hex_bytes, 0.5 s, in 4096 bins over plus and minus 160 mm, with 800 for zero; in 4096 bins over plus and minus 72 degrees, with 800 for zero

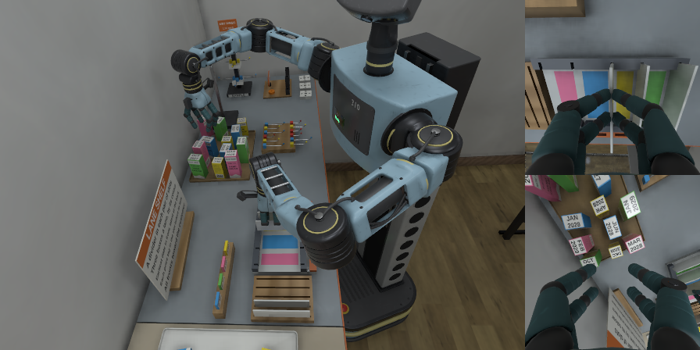R -274 600 890, 0 100 0, 87 0 -49, 41, tips 19 -29 131, 19 29 131, -19 29 131, -19 -29 131. L -60 772 587, 0 100 -3, 7 3 100, 0, tips 19 5 130, 19 -8 130, -19 -8 131, -19 5 130. Base. Camera 1656, -8 70 71, 99 12 0

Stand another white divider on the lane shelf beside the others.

8008008008008008009FF8008008008008008008008008008008008008048018488038057FDFFF80080080080080C7EF800800800800800800800800800
